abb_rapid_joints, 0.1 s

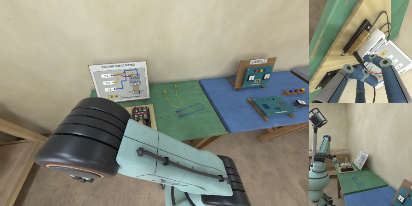R joints -65 43 113 -87 54 143, 345 376 77, 73 -16 -66, 67 3 74, 26, tips 0 28 103, 15 8 147, -15 8 147. Torso joints 277. Base. Head -20 53. Camera 42 185 718, 56 -20 -80, -34 -94 0
MoveAbsJ [-64.9,43.1,112.7,-87.1,54.0,143.0], vmax, fine, tool0;
g_MoveTo 25.8;
Set_thumb [0.0,28.3,102.6];
Set_index [14.8,8.4,146.6];
Set_middle [-15.1,8.4,146.5];
Set_torso [276.5];
Set_base [0.0,0.0,0.0];
Set_head [-19.8,53.1];

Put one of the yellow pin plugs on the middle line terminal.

MoveAbsJ [-67.4,40.2,115.7,-86.9,54.1,142.7], vmax, fine, tool0;
g_MoveTo 26.0;
Set_thumb [0.0,28.3,101.8];
Set_index [14.6,8.5,146.6];
Set_middle [-14.5,8.1,146.3];
Set_base [0.1,0.0,0.0];
